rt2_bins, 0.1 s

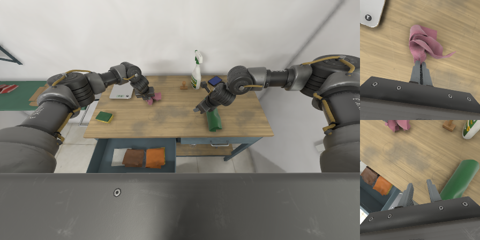R 527 -102 1028, 34 36 -87, 73 -69 0, 35. L 679 218 938, 34 4 -94, 12 -99 1, 3. Base. Head 0 59. Camera 118 0 1573, 52 0 -86, 0 -100 0

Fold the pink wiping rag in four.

0 126 129 127 135 121 129 174 126 127 139 127 132 129 255 128 128 128 128 128
